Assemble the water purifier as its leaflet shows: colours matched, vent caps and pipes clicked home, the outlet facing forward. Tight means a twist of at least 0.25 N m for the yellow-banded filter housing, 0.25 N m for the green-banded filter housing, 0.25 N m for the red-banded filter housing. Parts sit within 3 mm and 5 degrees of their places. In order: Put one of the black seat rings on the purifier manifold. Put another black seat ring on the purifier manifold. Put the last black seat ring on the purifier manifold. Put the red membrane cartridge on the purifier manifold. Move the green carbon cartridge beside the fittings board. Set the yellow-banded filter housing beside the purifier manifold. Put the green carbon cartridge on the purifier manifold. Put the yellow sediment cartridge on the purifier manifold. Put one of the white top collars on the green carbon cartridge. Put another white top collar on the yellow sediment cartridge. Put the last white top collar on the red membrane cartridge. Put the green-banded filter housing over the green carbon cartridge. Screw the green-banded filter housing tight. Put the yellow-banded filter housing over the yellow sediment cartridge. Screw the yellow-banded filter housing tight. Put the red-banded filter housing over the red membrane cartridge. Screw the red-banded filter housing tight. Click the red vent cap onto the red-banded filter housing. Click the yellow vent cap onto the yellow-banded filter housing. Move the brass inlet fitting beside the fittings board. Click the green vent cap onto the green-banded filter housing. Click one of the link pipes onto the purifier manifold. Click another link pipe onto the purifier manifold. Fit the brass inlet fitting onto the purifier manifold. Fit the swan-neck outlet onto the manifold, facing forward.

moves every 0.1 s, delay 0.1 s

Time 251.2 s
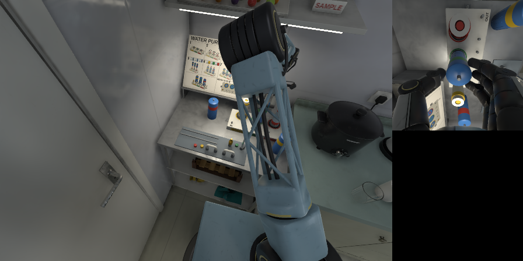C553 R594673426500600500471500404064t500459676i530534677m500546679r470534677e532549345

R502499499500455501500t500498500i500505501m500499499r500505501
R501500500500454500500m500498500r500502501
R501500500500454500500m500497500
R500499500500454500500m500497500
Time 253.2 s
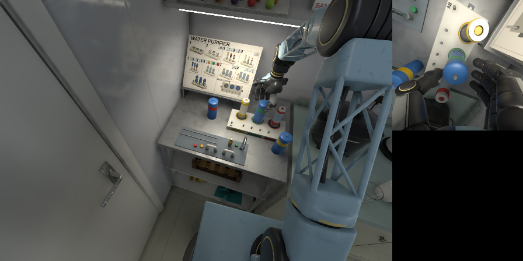C553 R595673426500600500484500599065t500454676i530542678m500543678r470542678e575535335

R500500499500452500500t500501500
R500500499500452501500
R500500500500453501500
R500500500500453500500
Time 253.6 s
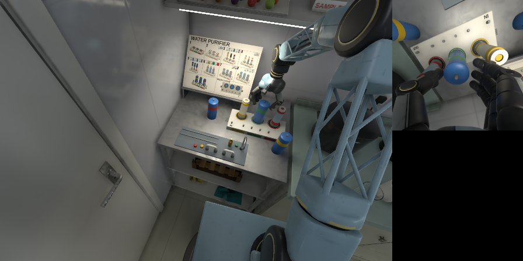C553 R595673426500600500421500562064t500455676i530542678m500543678r470542678e584535333

R500500499500452500500
R500500499499452501500
R500500500499452501500
R500500500500452500500
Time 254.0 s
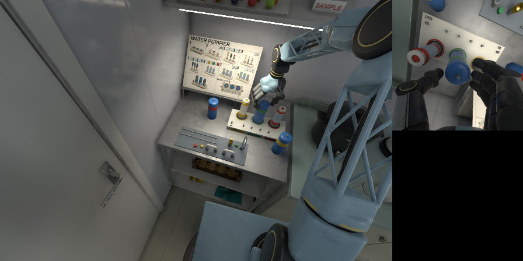C553 R595673426500600499400500493064t500455676i530542678m500543678r470542678e593537332

R500499499500453500500
R500499499500454501500
R501501500500454501500
R501501499500454501500
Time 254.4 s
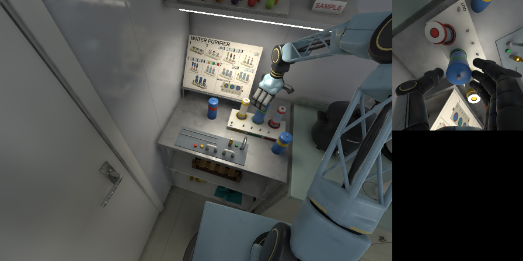C553 R594673426500600500430500429064t500455676i530542678m500543678r470542678e603539330

R500499499500455500500
R500500500500462500500
R500500500500470500500
R501500500500483500500
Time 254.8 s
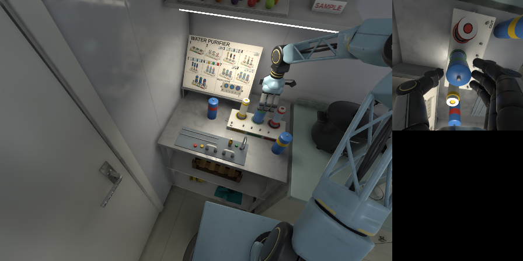C553 R595673426501600500485500401064t500455676i530542678m500543678r470542678e611543329

hold
R499500500500500501500
hold
R501500500500500500500
